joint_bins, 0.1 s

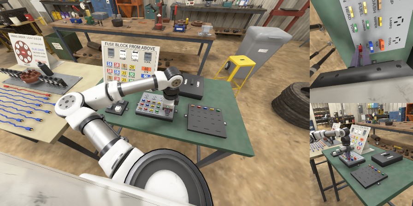R joints -71 92 80 133 82 96 28, 587 26 74, 1 0 -100, 100 -1 1, 8. Torso joints 636. Base. Camera 245 18 542, 62 15 -77, 23 -97 0

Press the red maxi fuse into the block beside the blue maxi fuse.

128 128 128 128 128 128 128 0 128 128 128 128
